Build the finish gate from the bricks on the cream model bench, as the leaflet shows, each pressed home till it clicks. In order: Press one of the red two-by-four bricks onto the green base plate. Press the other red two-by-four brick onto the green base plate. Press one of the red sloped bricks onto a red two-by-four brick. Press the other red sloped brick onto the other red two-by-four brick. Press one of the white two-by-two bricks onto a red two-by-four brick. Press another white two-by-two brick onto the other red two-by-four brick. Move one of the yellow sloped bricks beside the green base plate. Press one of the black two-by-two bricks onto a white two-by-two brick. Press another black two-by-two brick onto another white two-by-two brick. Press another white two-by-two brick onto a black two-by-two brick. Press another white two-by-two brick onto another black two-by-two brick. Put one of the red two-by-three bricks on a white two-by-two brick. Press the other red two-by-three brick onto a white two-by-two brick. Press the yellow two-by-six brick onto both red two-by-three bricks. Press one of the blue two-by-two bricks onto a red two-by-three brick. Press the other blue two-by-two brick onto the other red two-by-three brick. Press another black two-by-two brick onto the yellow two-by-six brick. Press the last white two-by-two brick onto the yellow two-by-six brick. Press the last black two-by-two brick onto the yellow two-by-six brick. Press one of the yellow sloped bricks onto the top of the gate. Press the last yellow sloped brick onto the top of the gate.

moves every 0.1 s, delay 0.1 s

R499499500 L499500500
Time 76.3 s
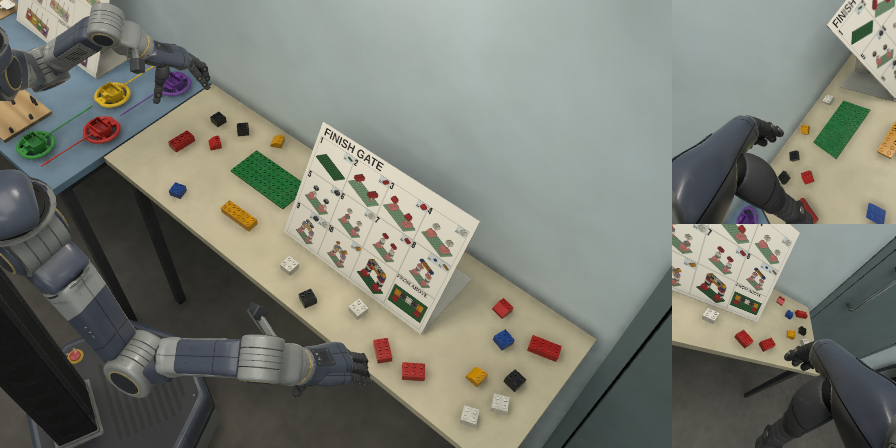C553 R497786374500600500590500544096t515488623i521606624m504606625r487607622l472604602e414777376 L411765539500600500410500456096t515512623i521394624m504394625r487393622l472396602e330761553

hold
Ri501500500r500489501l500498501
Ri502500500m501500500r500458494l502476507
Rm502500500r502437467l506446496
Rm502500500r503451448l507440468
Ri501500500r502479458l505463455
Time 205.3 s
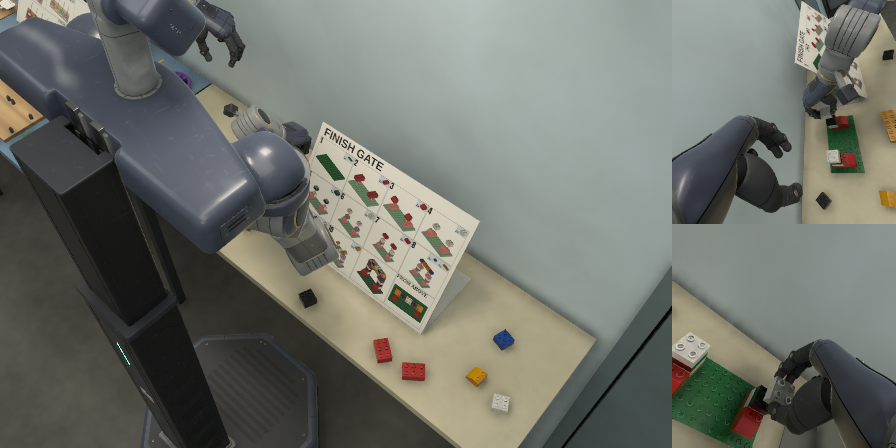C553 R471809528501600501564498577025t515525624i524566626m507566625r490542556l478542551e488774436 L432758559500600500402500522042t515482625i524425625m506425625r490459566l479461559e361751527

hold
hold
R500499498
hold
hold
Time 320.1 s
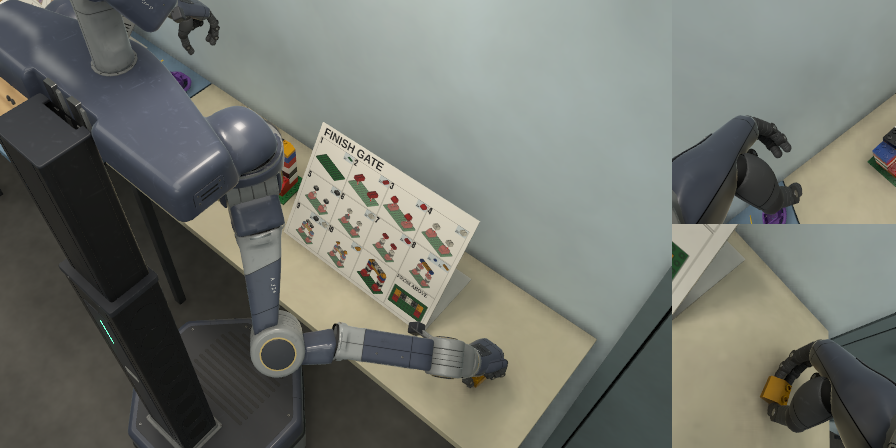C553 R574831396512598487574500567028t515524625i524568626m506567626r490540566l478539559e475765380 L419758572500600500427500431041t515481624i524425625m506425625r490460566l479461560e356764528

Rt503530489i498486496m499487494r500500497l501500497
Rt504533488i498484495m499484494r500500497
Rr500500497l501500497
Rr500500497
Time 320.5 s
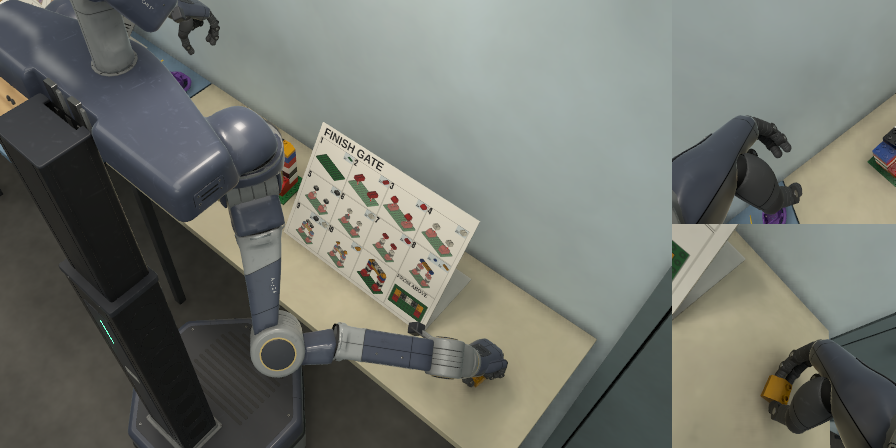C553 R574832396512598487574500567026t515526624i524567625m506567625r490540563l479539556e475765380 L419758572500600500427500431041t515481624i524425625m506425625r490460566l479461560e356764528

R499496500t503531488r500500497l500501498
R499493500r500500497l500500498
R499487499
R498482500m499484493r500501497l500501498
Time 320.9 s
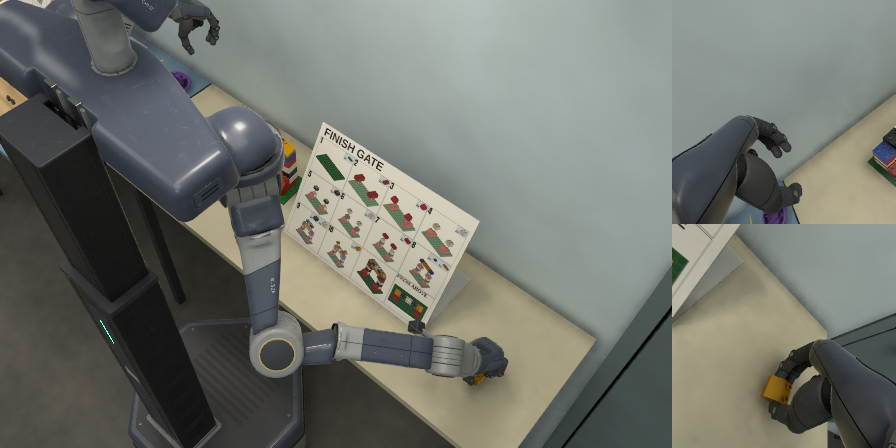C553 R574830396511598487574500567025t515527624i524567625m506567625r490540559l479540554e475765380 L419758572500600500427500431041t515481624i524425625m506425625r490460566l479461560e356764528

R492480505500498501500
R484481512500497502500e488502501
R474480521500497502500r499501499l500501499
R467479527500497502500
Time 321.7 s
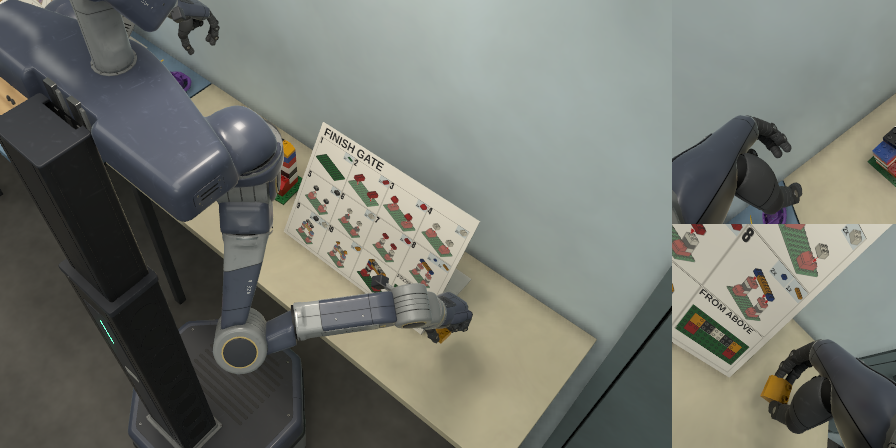C553 R553812414508599486569504572025t515527624i524567625m506567625r490542556l478541551e459767383 L419758572500600500427500431041t515481624i524425625m506425625r490460566l479461560e356764528

R461482533500497503500
R460483534500497503500
R460484534500498503500
R460485533500498503500
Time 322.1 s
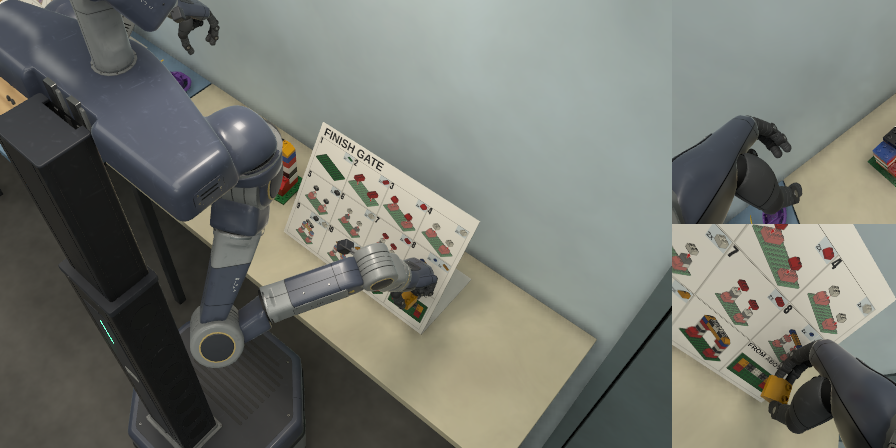C553 R533803431506599486566507574025t515527624i524567625m506567625r490542556l478541551e447767386 L419758572500600500427500431041t515481624i524425625m506425625r490460566l479461560e356764528

R460486534500498502500
R461486534499498502500
R461486534499498502500
R461487534500498502500
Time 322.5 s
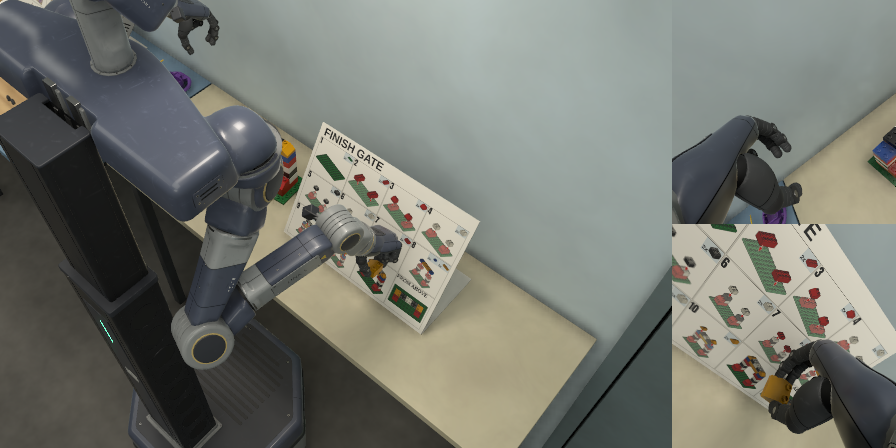C553 R518798444504599485564509576025t515527624i524567625m506567625r490542556l478541551e443764384 L419758572500600500427500431041t515481624i524425625m506425625r490460566l479461560e356764528

R461488534500498502500
R461488535500498502500
R461489535500498502500e524512508
R461490535500498502500
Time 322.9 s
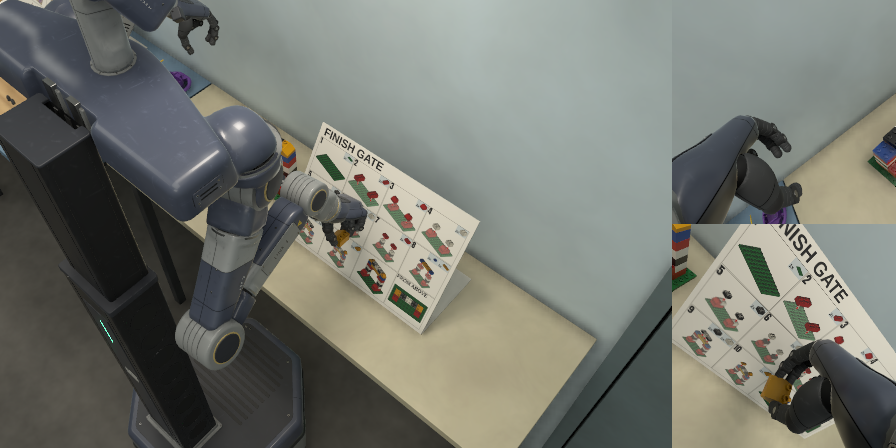C553 R500792460502599484562511578025t515527624i524567625m506567625r490542556l478541551e446765383 L419758572500600500427500431041t515481624i524425625m506425625r490460566l479461560e356764528

R461490536500498502500
R461491536499498502500
R461492536499498502500
R461492536500498501500
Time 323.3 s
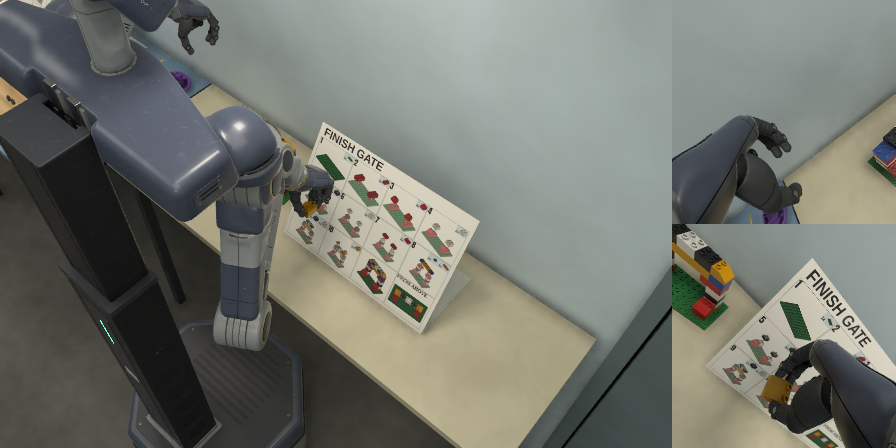C553 R483788476501599484559513579025t515527624i524567625m506567625r490542556l478541551e459774395 L419758572500600500427500431041t515481624i524425625m506425625r490460566l479461560e356764528

R461492536
R461493536500499499500
R462493536501499498500
R463494537
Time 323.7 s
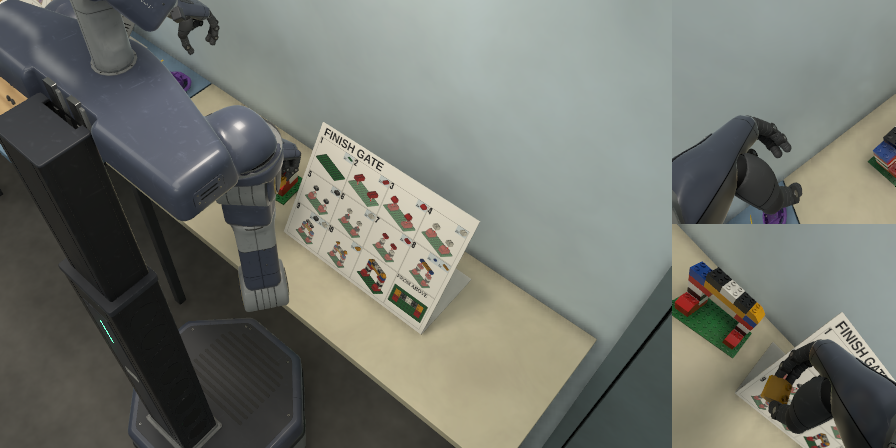C553 R465785493502599484558512580025t515527624i524567625m506567625r490542556l478541551e466780418 L419758572500600500427500431041t515481624i524425625m506425625r490460566l479461560e356764528

R464495539502500498500i497483494r500501500
R466495540502500497500
R468496542502500498500
R470498543502500498500
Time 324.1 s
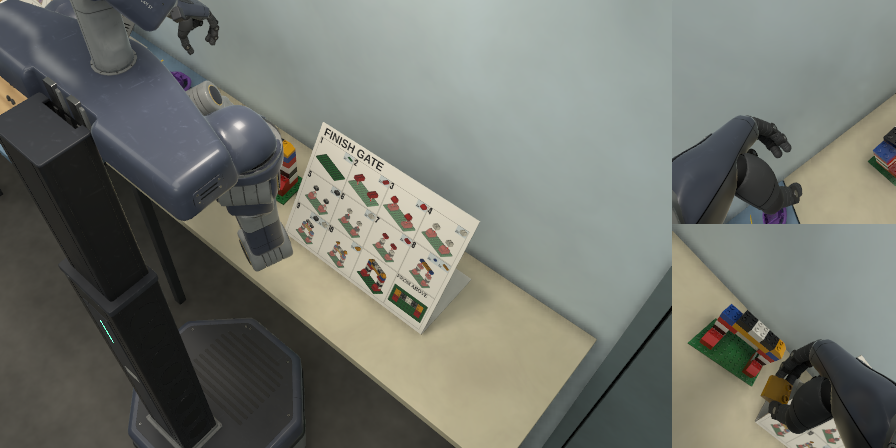C553 R448783513507599486559507581025t515527624i523567625m505567625r490543556l478541551e464776447 L419758572500600500427500431041t515481624i524425625m506425625r490460566l479461560e356764528

R473500545502499498500
R478503547502499498500
R487508548502500497500
R495514547502500497500
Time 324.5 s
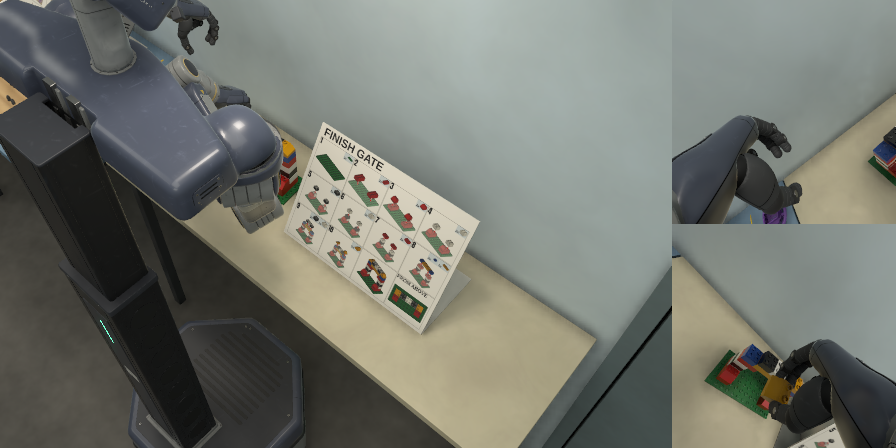C553 R438784535512599488559503581025t515527624i523567625m505567625r490543556l478541551e458769463 L419758572500600500427500431041t515481624i524425625m506425625r490460566l479461560e356764528

R505520540502500498500
R512525530
R512525517502499500500
R509521506t502531488i499483495m500485494
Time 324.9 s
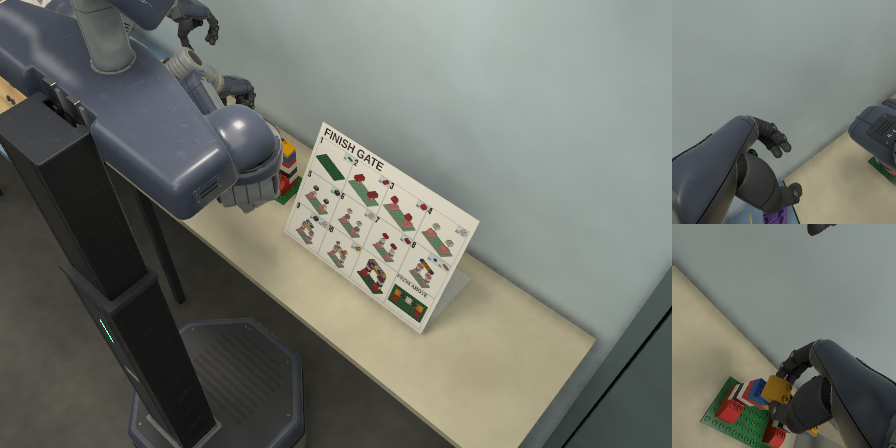C553 R441794549514598489559500581025t515527624i523567625m505567625r490543556l478541551e458765468 L419758573500600500427500431041t515481624i524425625m506425625r490460566l479461560e356764528

R505513500
hold
hold
hold
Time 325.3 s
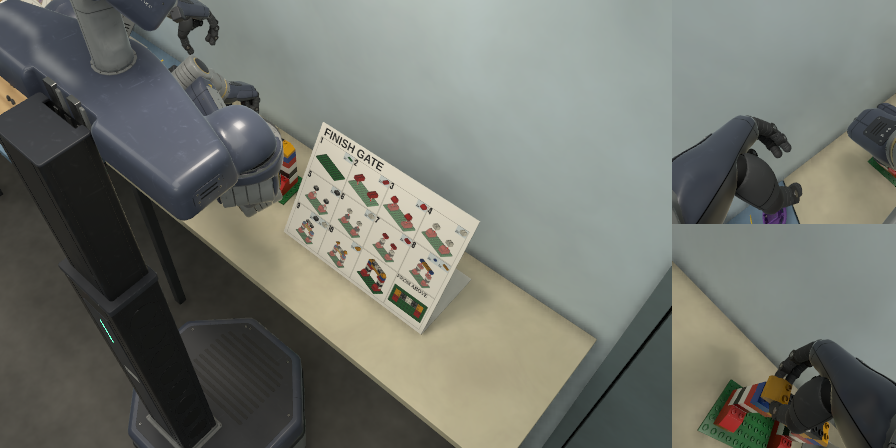C553 R442797549514599490558500581025t514527624i524567625m506567625r490543556l478541551e459766467 L419758572500600500427500431041t515481624i524425625m506425625r490460566l479461560e356764528

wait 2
R501499498
R501499498
R501499498
hold
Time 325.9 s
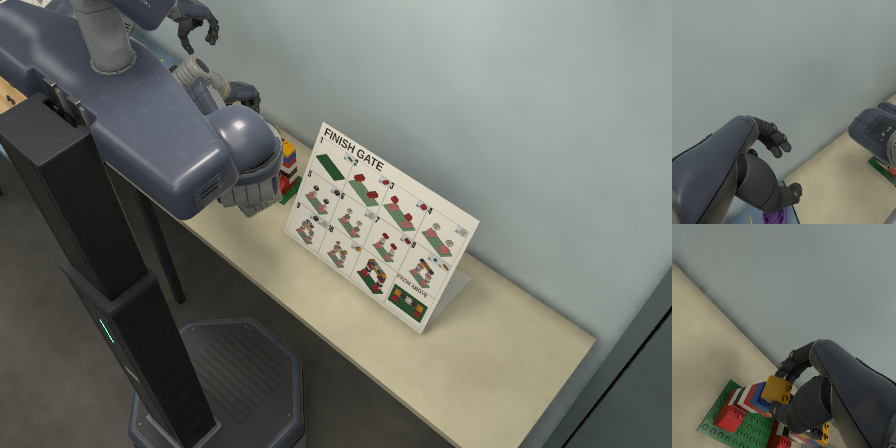C553 R443797549514599490558500581025t514527624i524567625m506567625r490543556l478541551e459766467 L419758572500600500427500431041t515481624i524425625m506425625r490460566l479461560e356764528

hold
R502503498
R503507497
R503507496
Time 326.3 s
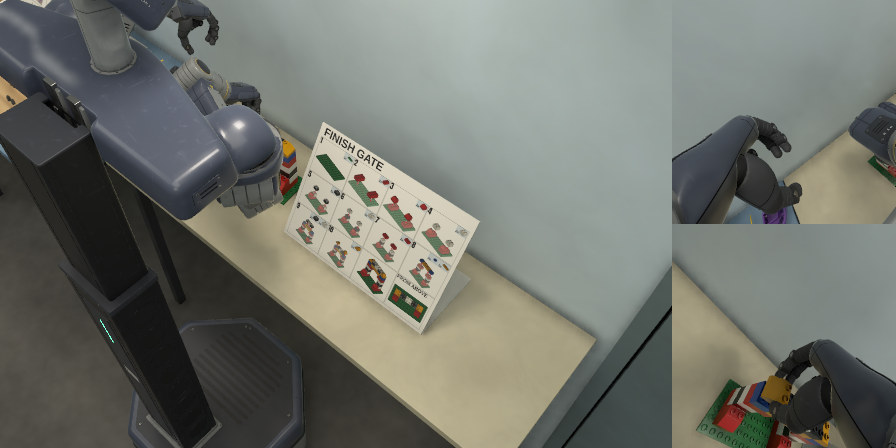C553 R443799549514599490558500581025t514527624i524567625m506567625r490543556l478541551e459767466 L419758572500600500427500431041t515481624i524425625m506425625r490460566l479461560e356764528

R502505496
R500502496
R499500496
R500500498
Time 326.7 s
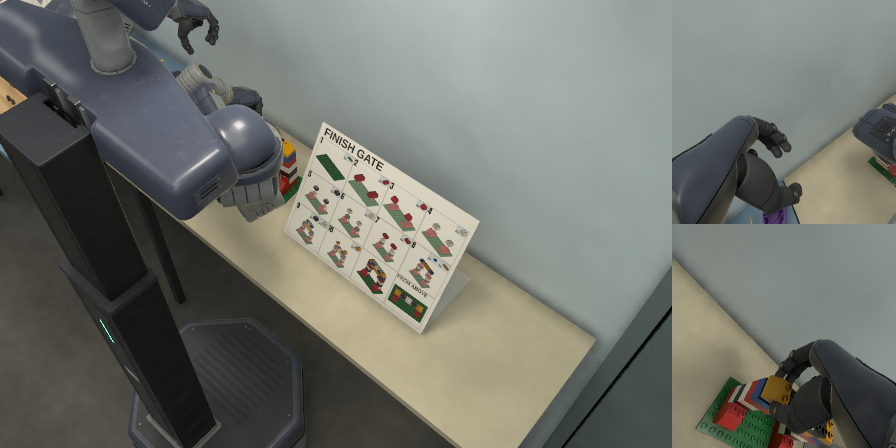C553 R444800548514599490558500581025t514527624i524567625m506567625r490543556l478541551e460768464 L419758572500600500427500431041t515481624i524425625m506425625r490460566l479461560e356764528

R502500500
R501500499
R499500496
R500500497
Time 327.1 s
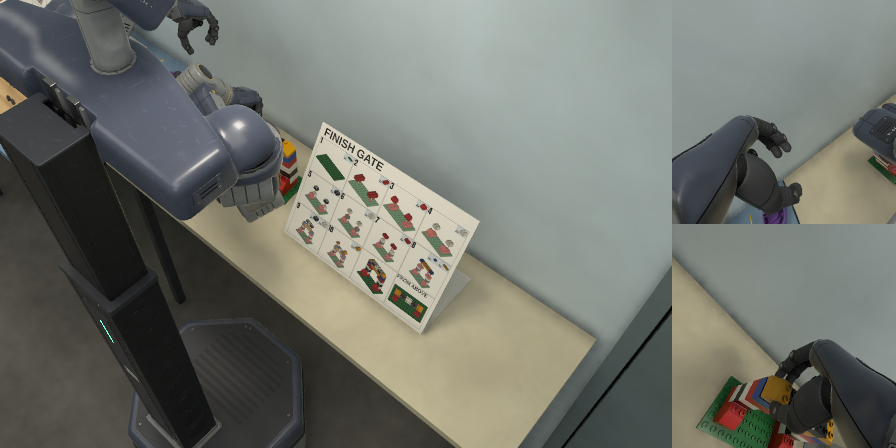C553 R444800548514599490559500581025t514527624i524567625m506567625r490543556l478541551e460768464 L419758572500600500427500431041t515481624i524425625m506425625r490460566l479461560e356764528

R502501500
hold
R500502499
R499506499t504531488
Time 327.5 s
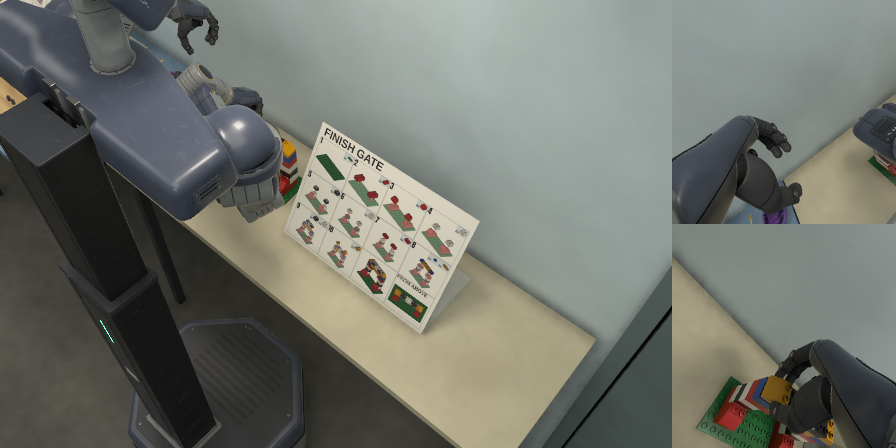C553 R444800548514599490558500581025t514526624i524567625m506567625r490543556l478541551e460768464 L419758572500600500427500431041t515481624i524425625m506425625r490460566l479461560e356764528

R500509499
R500508498
R500506498
hold
hold
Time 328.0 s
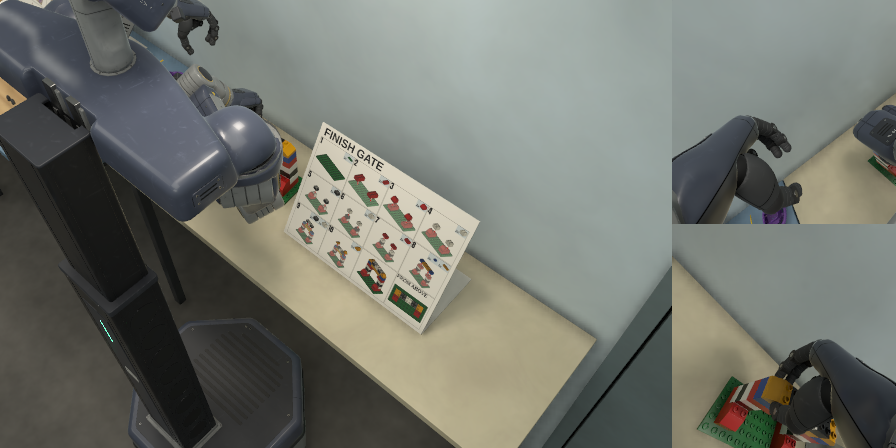C553 R444801548514599491559499581025t514526624i524566625m506567625r490543556l478541551e460768464 L419758572500600500427500431041t515481624i524425625m506425625r490460566l479461560e356764528

R500509498
R500511498t504524492i498488496m500489496
R500507498t502509498i499496499m500496499
R500502498t501500500i500501500m500501500
R500500498t500498500i501502500m500502500
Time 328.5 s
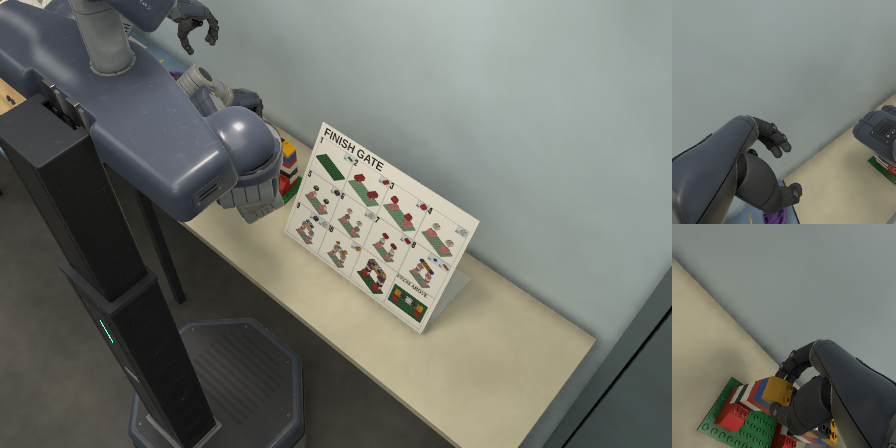C553 R444802548514599491559499581026t513525624i523566625m506567625r490543556l478541551e460768464 L419758572500600500427500431041t515481624i524425625m506425625r490460566l479461560e356764528

R500498498t500497500i501503500m500503500
R500494498t500497500i500504500m500504500
R500490498t501494500i500507500m500507500r500499502l500500503
R500484498t501496500m500505500r500498506l500499503
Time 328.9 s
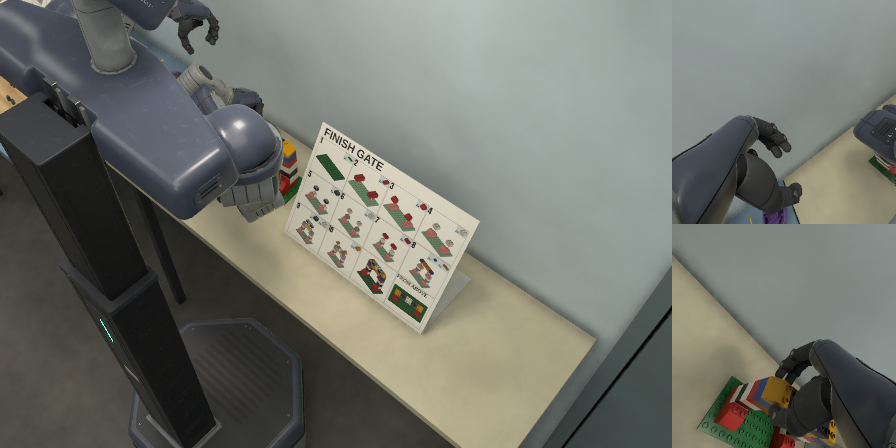C553 R444801548514598490558500581033t513522624i524570625m506570625r490543556l478541551e460768464 L419758573500600500427500431041t515481624i524425625m506425625r490460566l479461560e356764528

R500480498501499500500t501497500i500504500m500504500r500499504l501497504
R499478496503497501500t501490500i500510500m500510500l501498505
R496478492506495503500t501486500i500514500m500514500r500500502l500500503
R490478483507493505500l500500503
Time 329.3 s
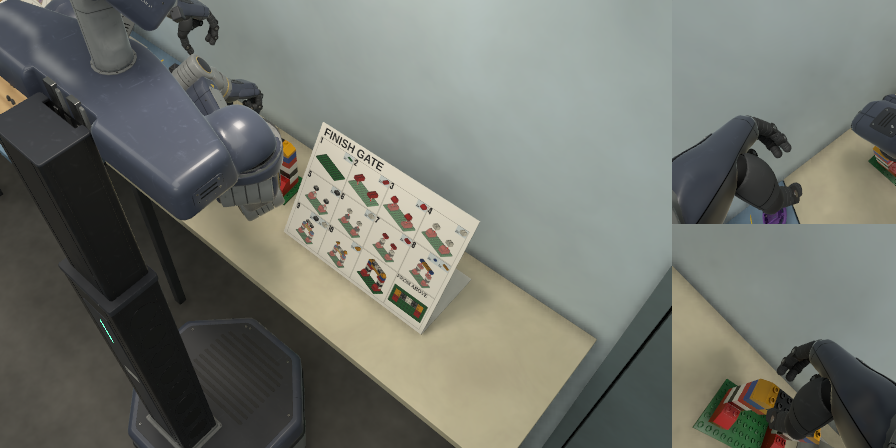C553 R443792547513599494556498583053t515513624i524581625m506581625r490541561l479539557e461769464 L419758573500600500427500431041t515481624i524425625m506425625r490460566l479461560e356764528

R484479477507493505500r500500502
R481480477502498501500r500500502
R481483480496504497500r500500502
R484487486492507495500l500500501
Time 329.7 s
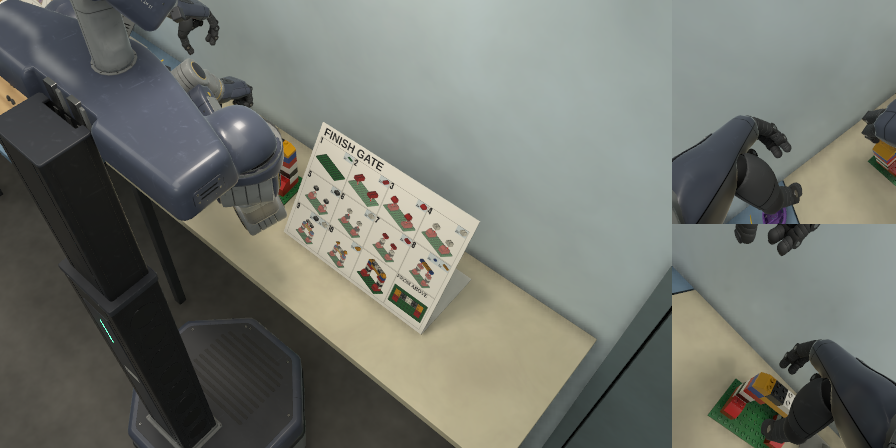C553 R436782538509600501551495586070t515504624i524589625m506589625r490541564l479539559e459770461 L419758572500600500427500431041t515481624i524425625m506425625r490460566l479461560e356764528

R488491491491507495500r500499501
R494495494495505497500r500499501
R498498497r500499501
hold
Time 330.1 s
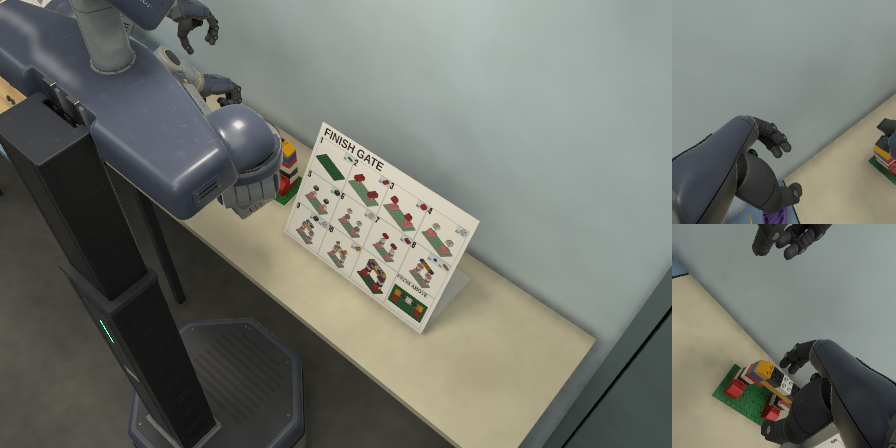C553 R432780535514598490558499581070t515504624i524589625m506589625r490540565l478539560e455766466 L419758573500600500428500431041t515481624i524425625m506425625r490460566l479461560e356764528

R501499498
hold
hold
hold
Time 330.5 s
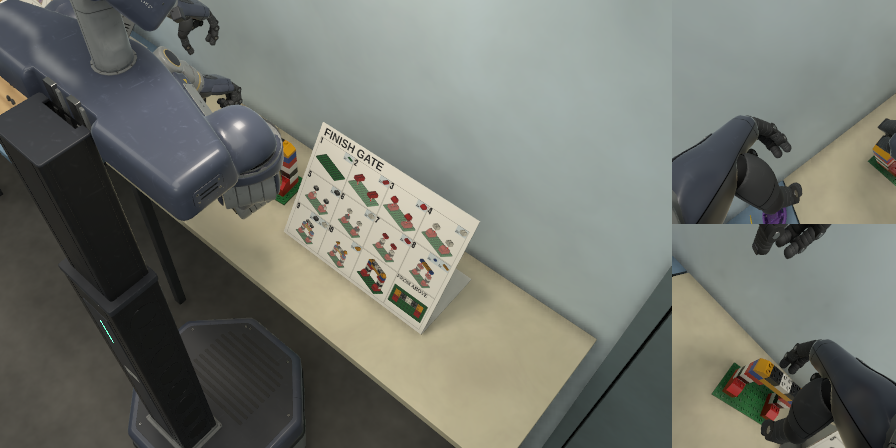C553 R432779535514599490558499581070t515504624i524589625m506589625r490540566l478539560e455766466 L419758572500600500427500431041t515481624i524425625m506425625r490460566l479461560e356764528

hold
hold
hold
hold
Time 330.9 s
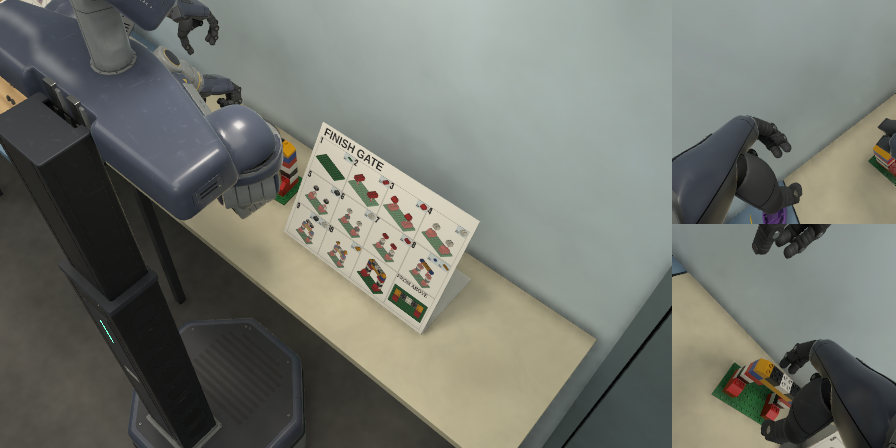C553 R432779535514598490558499581070t515504624i524589625m506589625r490540566l478539560e455766466 L419758572500600500427500431041t515481624i524425625m506425625r490460566l479461560e356764528

hold
hold
hold
hold
